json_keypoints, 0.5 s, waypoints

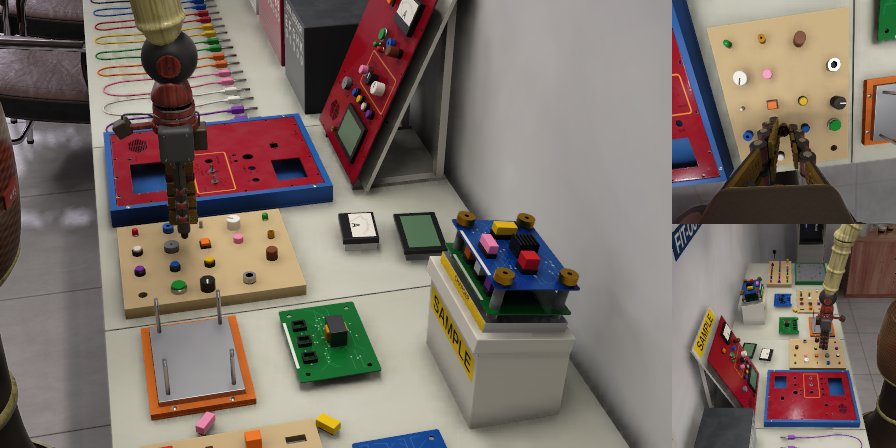R 464 33 911, 0 -1 -100, 18 -98 1, 15. Base. Camera 736 -1279 1744, -2 84 -54, 100 3 1
{"arm": {"points": [463.7, 34.4, 1030.5, 460.5, 50.3, 910.3, 466.6, 16.1, 910.7]}, "base": [0.0, 0.0, 0.000]}

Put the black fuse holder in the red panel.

{"arm": {"points": [542.2, 216.6, 1028.7, 540.7, 226.0, 908.7, 544.2, 206.3, 908.8]}, "base": [0.2, 0.0, 0.000]}
